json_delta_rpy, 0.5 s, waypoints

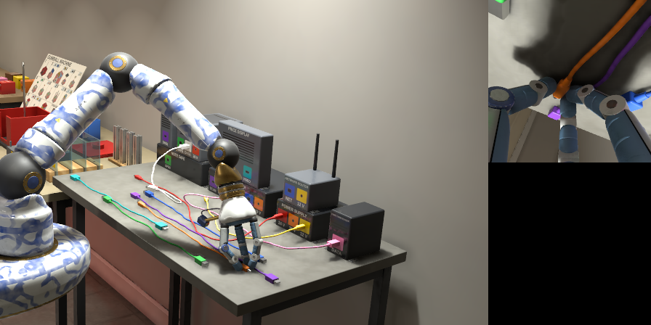R 448 -346 15, -2 -48 -88, 100 -3 0, 9, tips 0 -24 147, 4 2 147, -9 3 149. Base. Camera -424 -1420 653, 59 75 -28, 80 -60 6

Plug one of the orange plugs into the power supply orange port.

{"arm": {"position": {"x": 0.0, "y": 0.0, "z": 6.0}, "rotation": {"roll": 0.2, "pitch": -0.3, "yaw": 0.5}, "grip": 0.39, "thumb": {"thumb_x": 0.0, "thumb_y": 38.2, "thumb_z": -26.5}, "index": {"index_x": -42.2, "index_y": -24.1, "index_z": -52.5}, "middle": {"middle_x": 49.4, "middle_y": -26.4, "middle_z": -59.2}}}
